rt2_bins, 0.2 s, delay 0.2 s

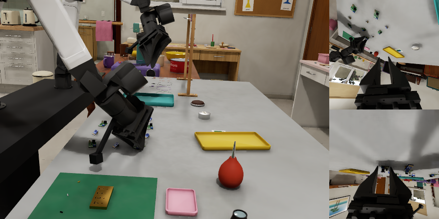R 418 -89 13, 38 63 -67, -86 51 -1, 32. L 408 235 183, 32 -66 -68, 60 70 -39, 22. Camera 538 -830 353, -6 95 -30, 100 8 5

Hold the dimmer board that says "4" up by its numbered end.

0 128 128 128 128 128 128 147 128 128 128 128 128 128 180
